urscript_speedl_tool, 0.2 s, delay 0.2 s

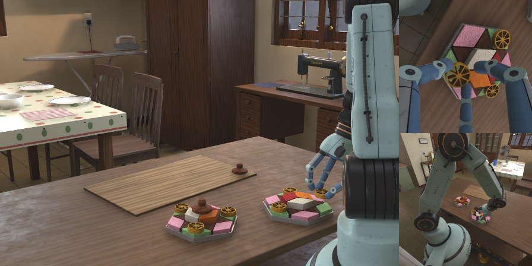R 310 476 1226, -40 91 -9, -64 -21 74, 37, tips 0 -29 147, 19 11 145, -24 15 147. Base. Camera 551, 0 25 97, 100 1 0

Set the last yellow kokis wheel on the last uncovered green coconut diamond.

speedl(in_tool([0.000, 0.000, 0.000, -0.01, 0.01, 0.00]), a=5)
rq_move(215)
set_thumb([0.000, 0.000, 0.000])
set_index([0.000, 0.000, 0.000])
set_middle([0.000, 0.000, 0.000])
set_base([0.000, 0.000, 0.00])
